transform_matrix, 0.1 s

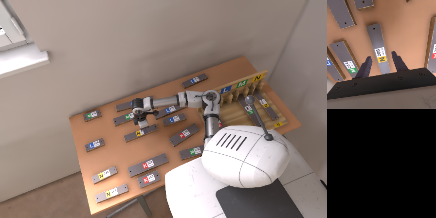R 697 167 77, -1 0 -100, -100 0 1, 56. Base. Camera 10 256 1322, 51 -16 -84, -37 -93 -5
matrix: 0.003 -1.000 -0.006 0.697 -1.000 -0.003 -0.001 0.167 0.001 0.006 -1.000 0.077; gripper: 0.056
base: 0.000 0.000 0.000

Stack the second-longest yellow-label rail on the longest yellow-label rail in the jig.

matrix: 0.004 -1.000 -0.002 0.701 -1.000 -0.004 0.003 0.190 -0.003 0.002 -1.000 0.066
